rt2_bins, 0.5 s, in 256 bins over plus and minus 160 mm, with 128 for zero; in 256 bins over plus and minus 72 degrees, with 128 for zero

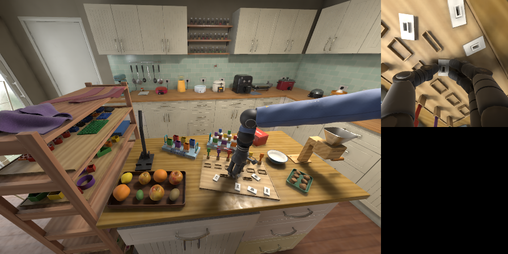R 636 -330 31, -1 1 -100, -53 85 1, 21, tips 0 -24 176, 15 19 178, -15 20 178. Base. Head -5 30. Camera 146 -15 640, 86 -8 -50, -9 -100 0

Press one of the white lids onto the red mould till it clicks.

0 132 132 152 128 128 129 244 128 128 128 128 128 128 128 128 128 128 128 128 128 128
